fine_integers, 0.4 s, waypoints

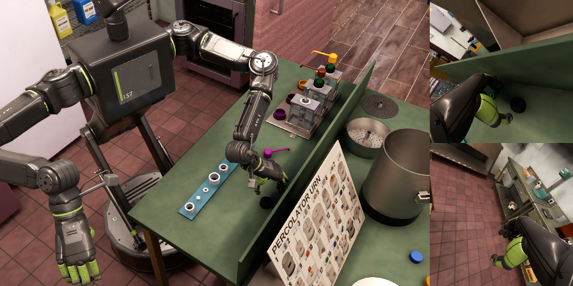R 541 -398 264, 1 0 -100, 93 -37 1, 50, tips 15 14 124, 21 79 125, 4 80 125, -12 80 122, -27 82 109. L 553 176 58, -1 2 -100, -50 -87 -1, 58, tips 15 -11 124, 24 -83 126, 6 -83 125, -10 -40 66, -21 -39 59. Base. Camera 1016 -423 1066, -54 43 -73, 63 78 -1
54138,-39799,26404,25929,17671,79,5035,1503,1421,12415,2098,7940,12520,405,7972,12544,-1243,7991,12175,-2719,8172,10911,55305,17617,5842,-30231,8010,169,5759,1496,-1059,12439,2402,-8336,12580,637,-8300,12525,-988,-3990,6574,-2128,-3865,5929,0,0,0

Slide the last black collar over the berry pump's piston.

54089,-39755,26392,25916,17661,61,5058,1512,1480,12446,2094,7974,12519,404,7947,12543,-1246,8057,12175,-2715,8180,10908,56203,15885,4951,-30315,7813,26,5756,1501,-1062,12440,2400,-8355,12580,633,-8306,12521,-993,-3981,6574,-2082,-3876,5874,8,-6,-1
